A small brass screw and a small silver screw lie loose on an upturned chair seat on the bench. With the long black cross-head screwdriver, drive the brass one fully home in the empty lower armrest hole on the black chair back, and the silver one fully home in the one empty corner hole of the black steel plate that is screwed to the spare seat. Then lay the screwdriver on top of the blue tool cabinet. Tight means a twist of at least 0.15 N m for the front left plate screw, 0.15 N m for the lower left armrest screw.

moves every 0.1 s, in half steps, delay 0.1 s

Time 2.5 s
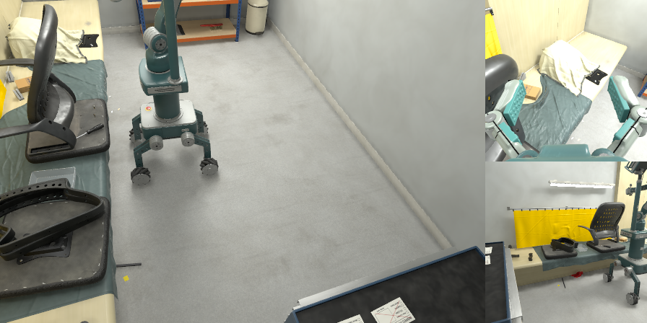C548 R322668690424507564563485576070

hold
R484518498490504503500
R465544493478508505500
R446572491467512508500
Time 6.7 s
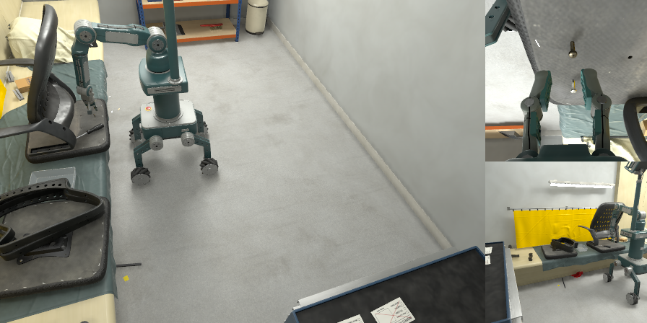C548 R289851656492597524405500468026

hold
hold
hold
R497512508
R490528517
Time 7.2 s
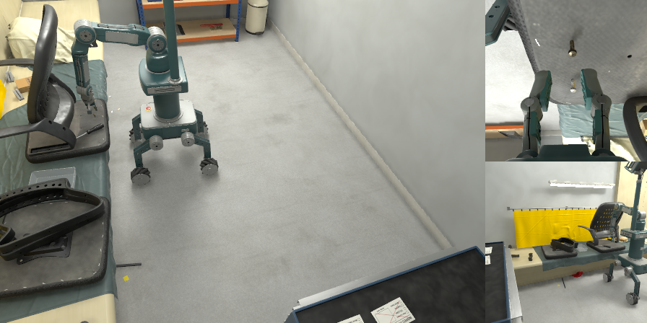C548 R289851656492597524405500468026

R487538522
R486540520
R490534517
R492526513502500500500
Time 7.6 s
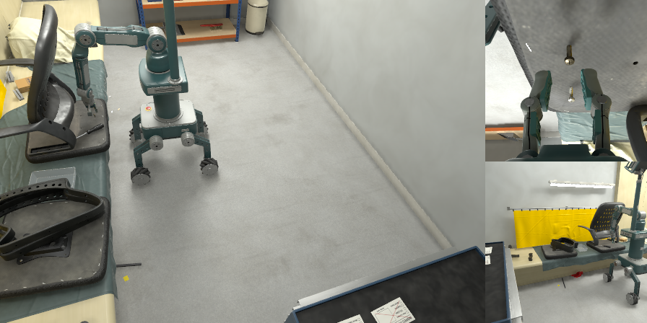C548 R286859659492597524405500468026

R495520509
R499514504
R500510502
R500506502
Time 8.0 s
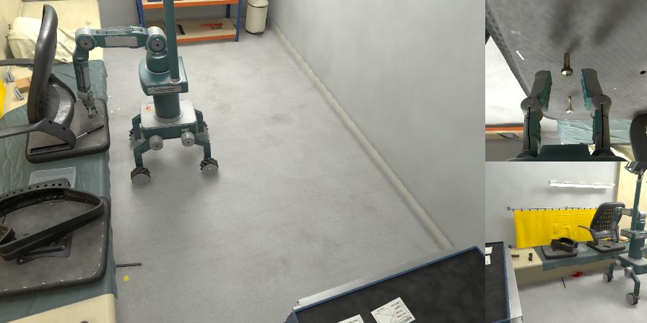C548 R285864661492596525405501468026

R500502502
hold
hold
R502496500498500500481
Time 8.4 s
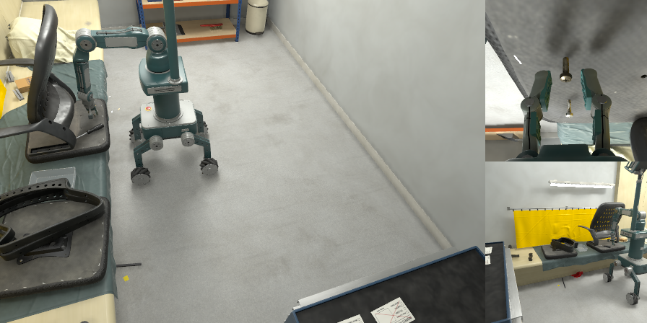C548 R285866661492596525405501468026

hold
R500498502
hold
hold
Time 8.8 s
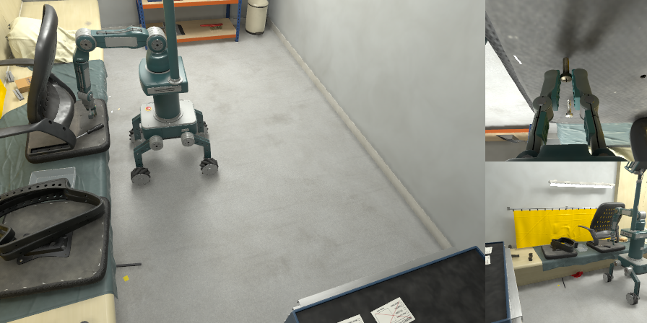C548 R285865661492597524405500468010

hold
R502498502500500502496
hold
R500494502
R500474502500500500504
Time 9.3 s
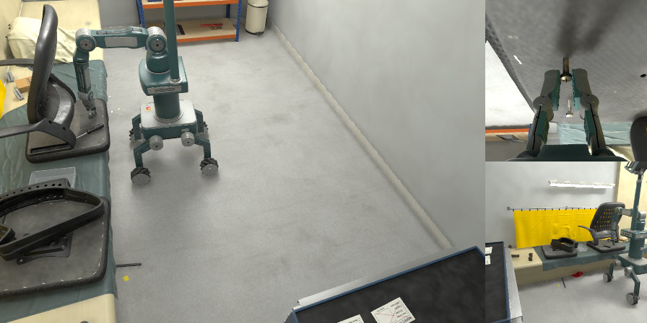C548 R285865661491597525405500468010

R502454502
R502456500
R502468500
R500482502
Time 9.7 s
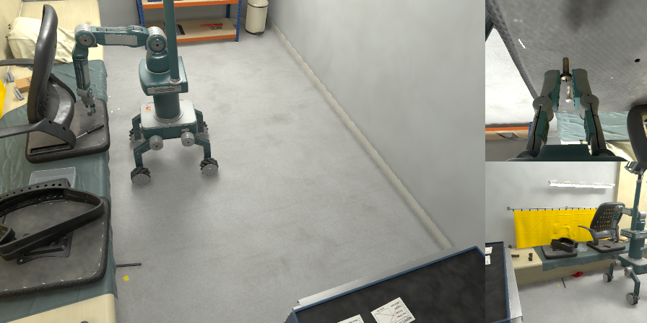C548 R285858661491597525405500468010

R500492502
hold
hold
R509498475492496497500
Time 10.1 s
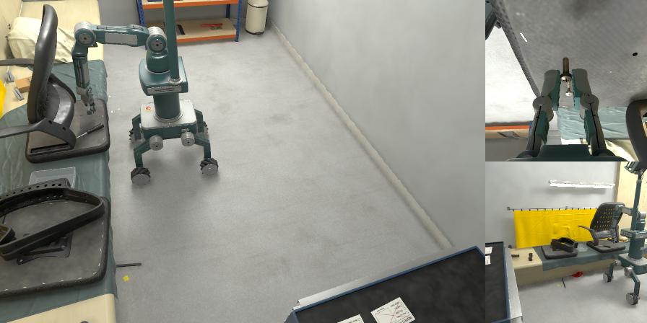C548 R285857661492597525405500468010

R519498445483494496500
R525496412472492500500
R530492389464490503500
R526484376461488509500
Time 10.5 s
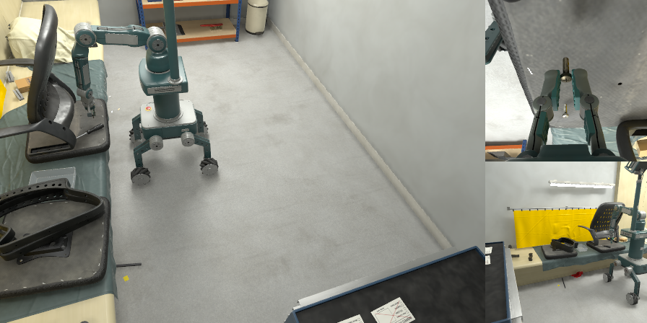C548 R289857647492599510407496464010

R520476378462488515500
R513474401468490518500
R506476425476494519500
R502474437483496520500
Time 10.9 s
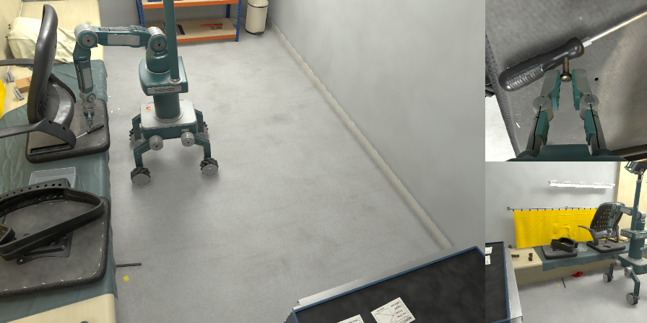C548 R292852623481597485411477460010

R497466434483494524500
R492456426482494535500
R487446431488498544500
R487438445494500549500
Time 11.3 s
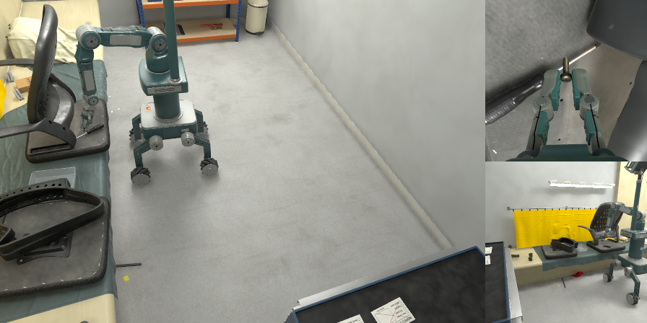C548 R291845608462588472421453461010

R485432466503504552500
R484424486512508557500
R491422505519510556500
R500424518529514551500
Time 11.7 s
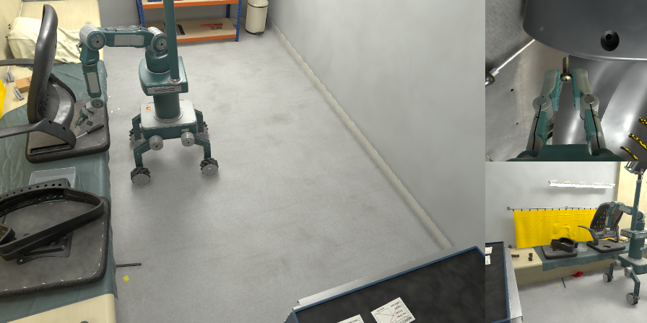C548 R287828602426564480446426459010

R512444502531514538500
R520480465525510521500
R509508442513506508500
R487524447
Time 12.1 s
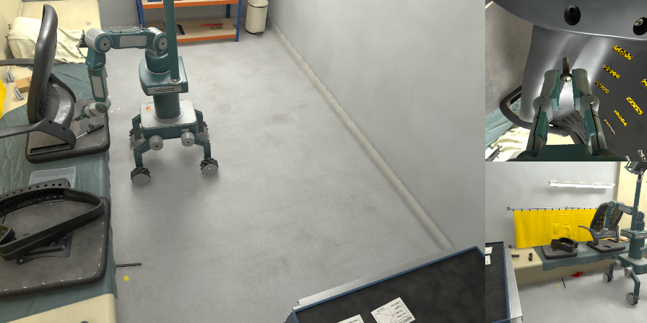C548 R290822598414552496457425450010

R471526465500500500500
R470520488
R480512499
hold
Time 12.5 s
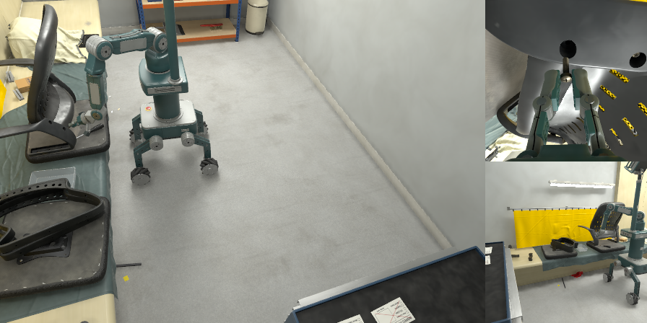C548 R284827592414551497457425449010

hold
hold
R481502507500500502500
R463510509499500504500
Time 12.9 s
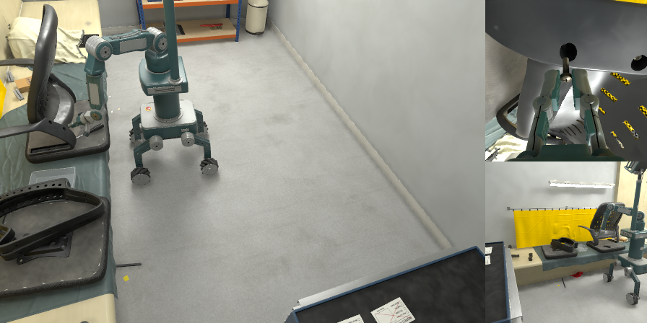C548 R283828592414551497457425449010

R464512505
R478508501
R490502499
R498498500
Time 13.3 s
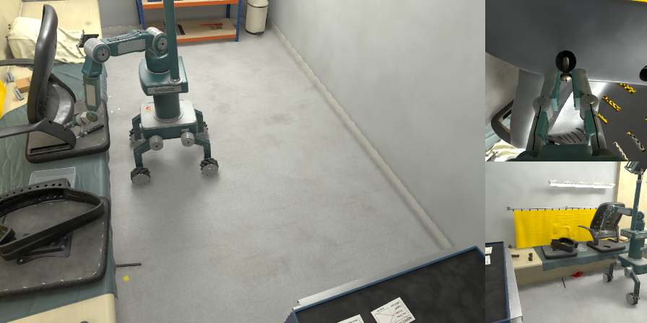C548 R276831592413550496458424450010

hold
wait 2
R500498502
R498500500
R496500501
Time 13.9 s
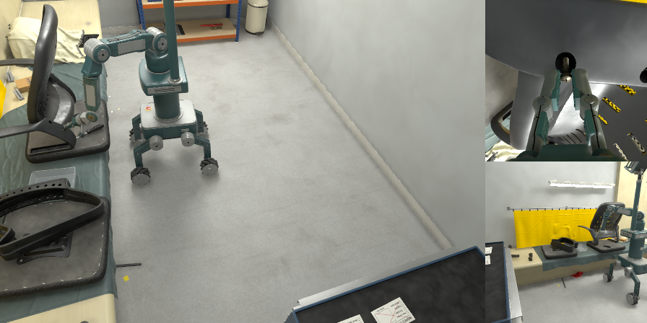C548 R276831592413550496458424450010

R496500501
R498500500
R498500500
R496498501
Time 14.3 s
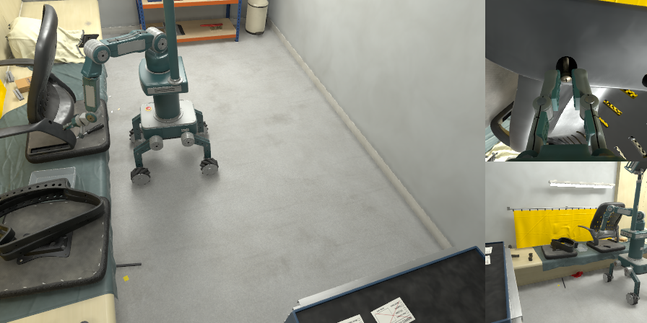C548 R275832592413550496458424450010

R496498501
R496500501
R496500501
R498500500
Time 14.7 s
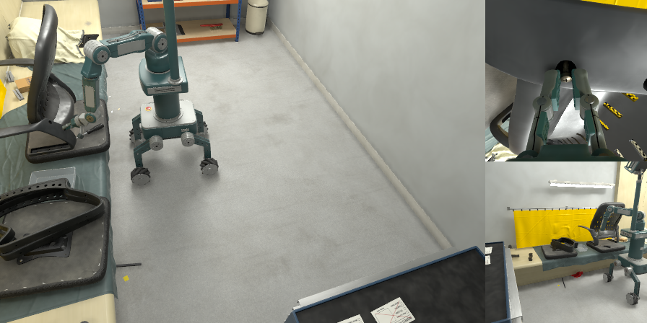C548 R274833592413550496459424450010

R498498500
R498498500
hold
hold
R500496502500500500514
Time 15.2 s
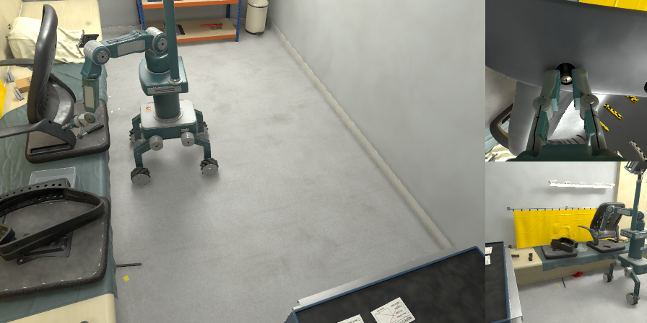C548 R274833591413550496458424450010

hold
hold
hold
hold
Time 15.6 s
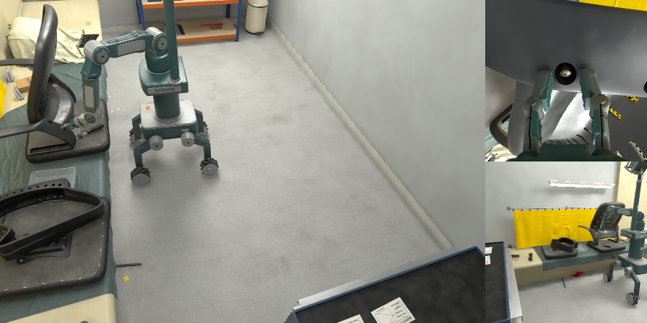C548 R274833591413550497458424450024

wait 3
R502496502
R510492503
R518486502
R529480502
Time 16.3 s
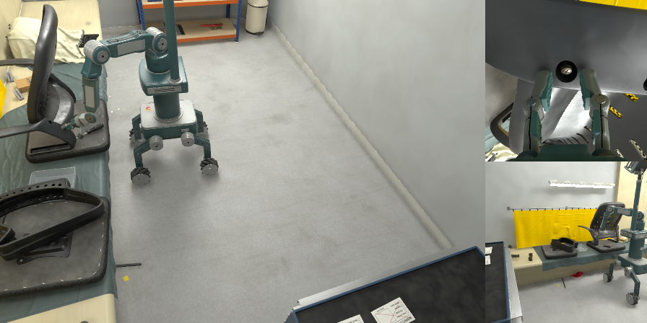C548 R275832592413550497458424450024

R534478502
R525484503
hold
hold
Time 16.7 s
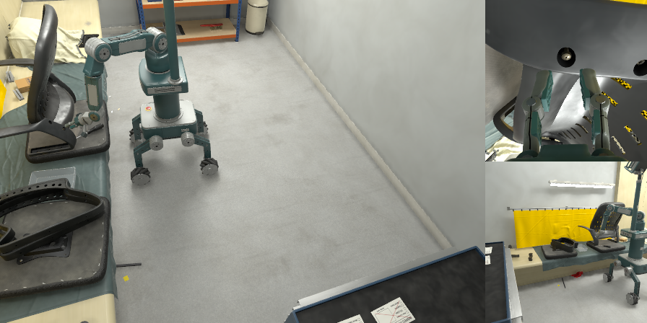C548 R281829592413550496458424450024

hold
R511484521500502502500
R522474542
R527480567499498496500
R525500583498496486500
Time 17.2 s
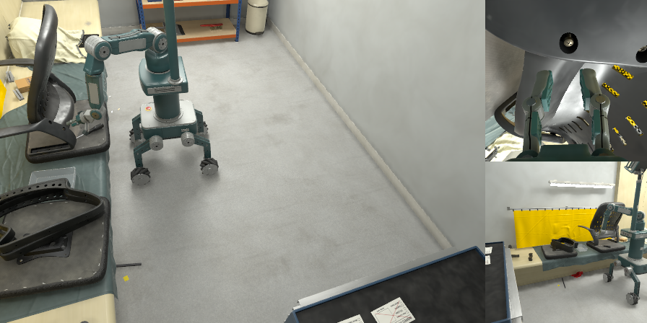C548 R283827596413549497459424450024

R518536588500498470500
R513570583502500455500
R515580585501502449500
R518572590499504448500
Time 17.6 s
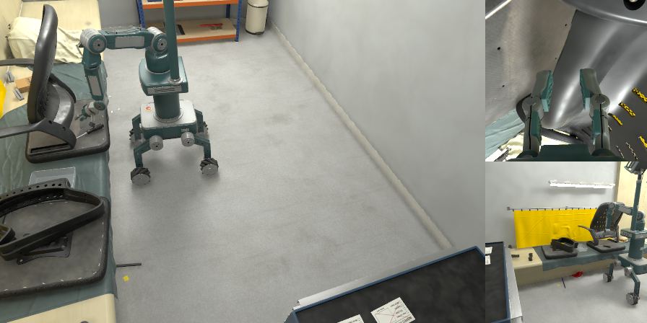C548 R287837616428570496441437449024

R507552598497508448500
R491534604495510450500
R478516608494512456500
R474502610495514462500
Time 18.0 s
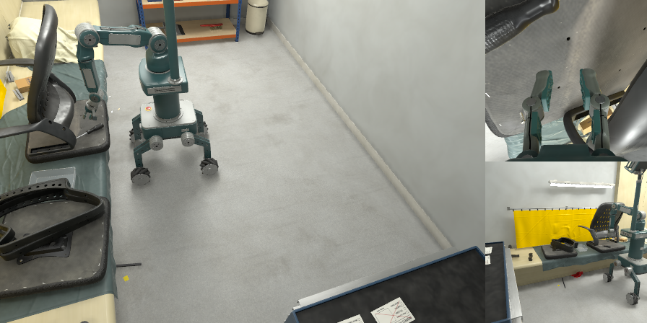C548 R287848637459591497420462454024

R479494614495514464500
R489490612498510468500
R500488591499508474500
R505488568500506482500
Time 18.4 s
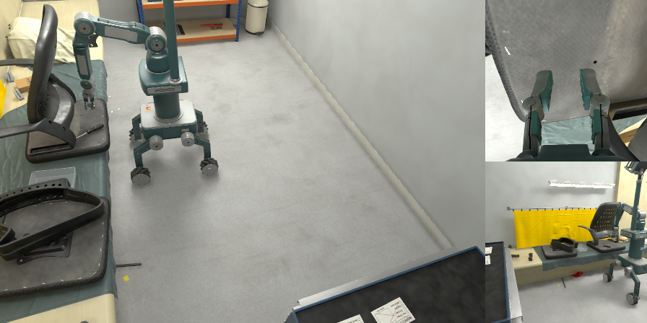C548 R283847658480598498410481462024

R508490559502504486500
R506490560502504486500
R493484570504506485500
R478480580504508487500
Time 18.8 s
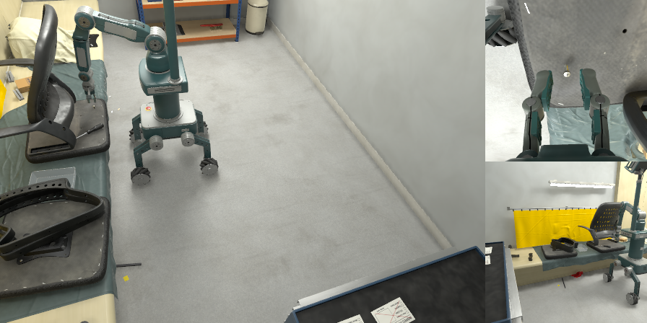C548 R284845672493600498407493465024

R473504556503506492500
R478536517
R487546496500500498500
R493534493
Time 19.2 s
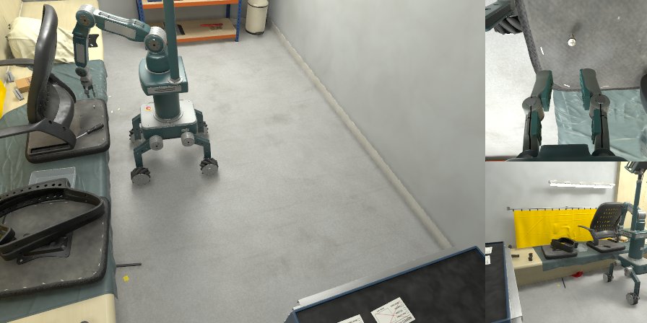C548 R279847683500600500405500469024

R497516494
hold
hold
hold
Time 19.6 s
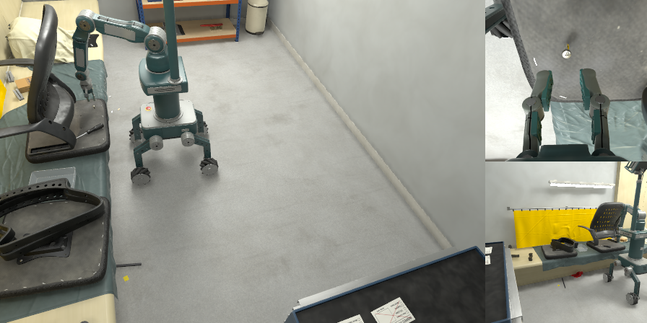C548 R278852682500600500405500469024

R499522504
R497544508
R499548508
R499534504
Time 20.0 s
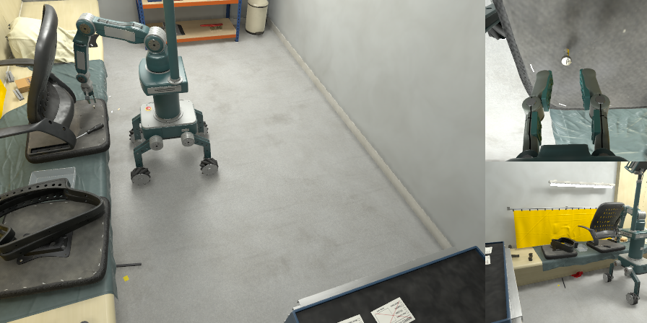C548 R278859683500600500405500469024

R500526502
R500518502
R500512502
R500508502
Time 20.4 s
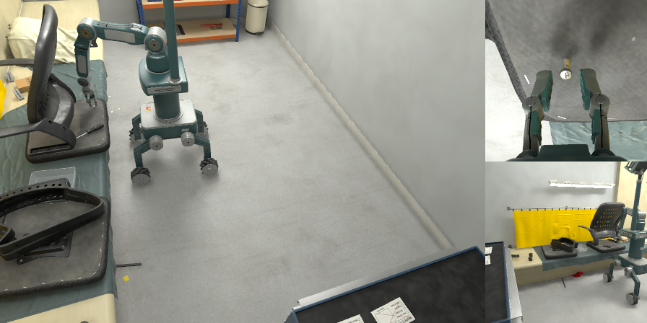C548 R277865684500600500405500469024

hold
hold
R500496500500500500483
hold
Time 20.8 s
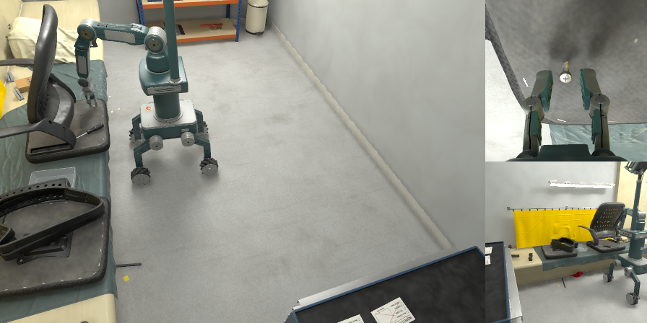C548 R277866684500600500405500469022

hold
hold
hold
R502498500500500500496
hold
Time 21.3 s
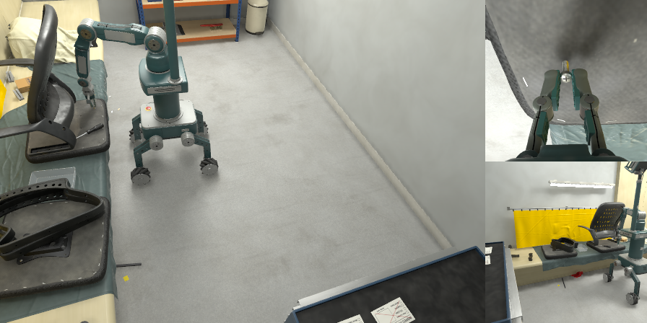C548 R277866684500600500405500469010

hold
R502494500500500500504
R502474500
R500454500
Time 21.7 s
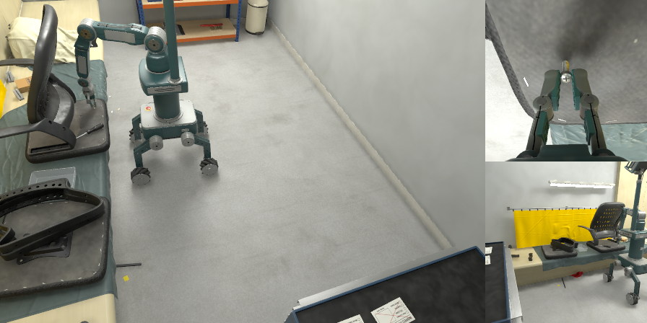C548 R277865684500600500405500469010

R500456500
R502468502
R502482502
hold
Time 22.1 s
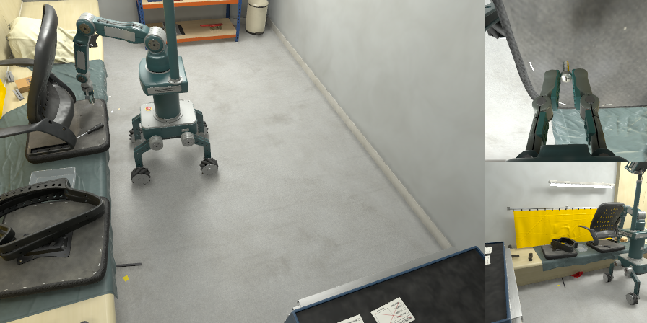C548 R277857684500600500405500469011

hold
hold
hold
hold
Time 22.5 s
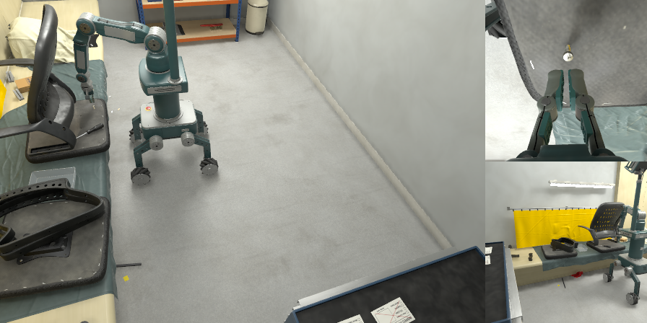C548 R277857684500600500405500469004

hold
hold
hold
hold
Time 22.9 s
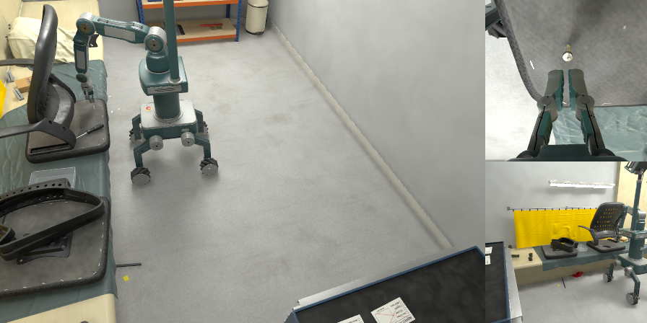C548 R277857684500600500405500469004

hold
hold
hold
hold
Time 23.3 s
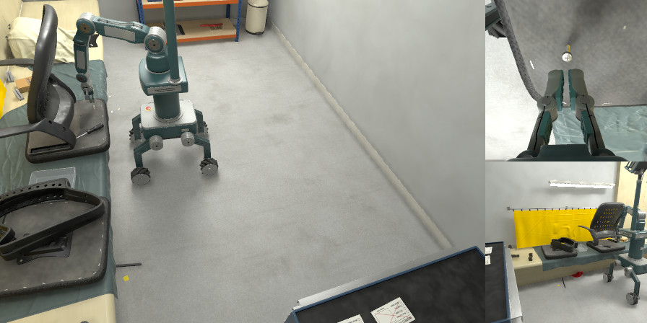C548 R277857684500600500405500469004

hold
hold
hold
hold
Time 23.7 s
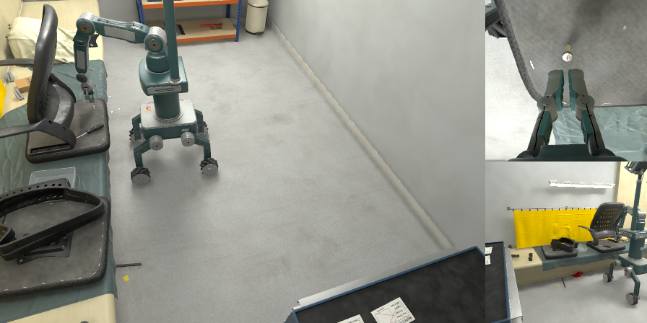C548 R277857684500600500405500469004

hold
R500496500500500502522
hold
R500500500
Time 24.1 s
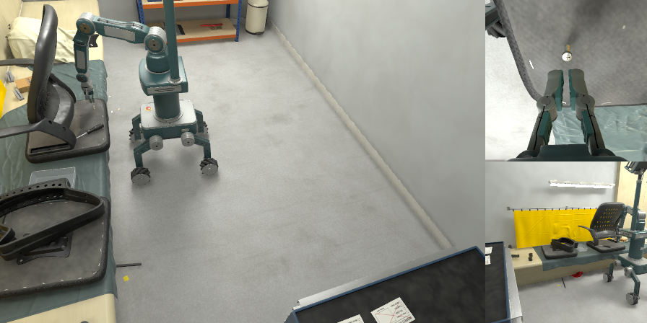C548 R277857684499600500405500469009

R502506500
R502516500
R500526498
R500528498
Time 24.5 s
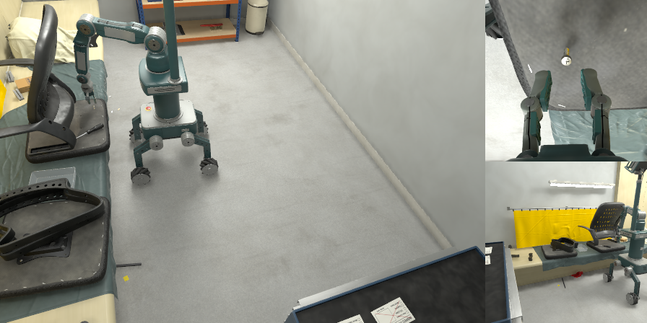C548 R277860684499600500405499469026

R500520500
R500514500
R500510500
R500506500
